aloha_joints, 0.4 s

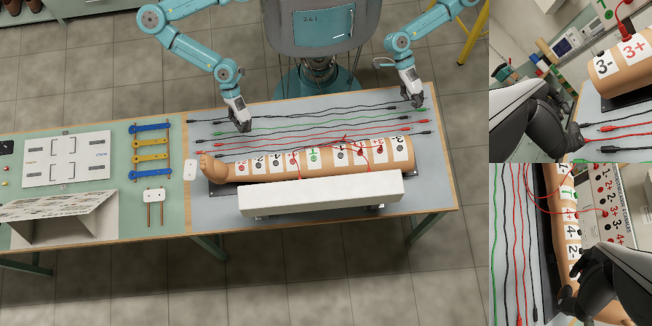R joints 43 82 -75 136 14 -51 38, 375 -331 151, 23 -36 -90, 82 57 -1, 8, tips 18 30 106, 18 63 108, 7 43 75. L joints 0 54 -47 137 -25 -84 94, 351 273 116, 32 5 -95, -84 -44 -31, 8, tips 18 -31 107, 18 -63 108, 6 -43 74. Torso joints 390. Base. Camera 1070 -141 1808, -32 -10 -94, 8 99 -13
[-0.004, 0.936, -0.816, 2.385, -0.441, -1.472, 1.636, 0.08, 0.018, -0.031, 0.107, 0.018, -0.063, 0.108, 0.006, -0.043, 0.074, 0.748, 1.440, -1.311, 2.365, 0.238, -0.885, 0.662, 0.08, 0.018, 0.030, 0.106, 0.018, 0.063, 0.108, 0.007, 0.043, 0.075, 0.390, 0.000, 0.000, 0.000]

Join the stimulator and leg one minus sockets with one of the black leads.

[0.003, 1.047, -0.859, 2.384, -0.335, -1.463, 1.436, 0.08, 0.018, -0.031, 0.107, 0.018, -0.064, 0.108, 0.006, -0.043, 0.075, 0.585, 1.501, -1.381, 2.384, -0.061, -1.005, 1.039, 0.08, 0.018, 0.030, 0.107, 0.018, 0.063, 0.108, 0.007, 0.043, 0.075, 0.390, 0.000, 0.000, 0.000]
